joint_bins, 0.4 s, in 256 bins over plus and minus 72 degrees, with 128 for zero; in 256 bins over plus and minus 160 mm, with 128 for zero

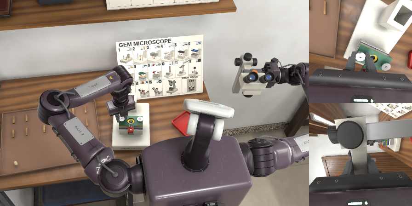R joints 40 79 -35 80 -65 79 119, 484 -348 346, 15 99 0, 0 0 -100, 30. L joints 105 37 -112 101 -74 9 164, 487 163 139, 0 0 -100, 20 -98 0, 23. Torso joints 829. Base. Camera -357 224 1404, 58 -14 -81, -17 -98 4

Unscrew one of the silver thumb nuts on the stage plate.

128 128 127 128 128 128 128 0 128 128 128 128 128 128 130 0 128 128 128 128
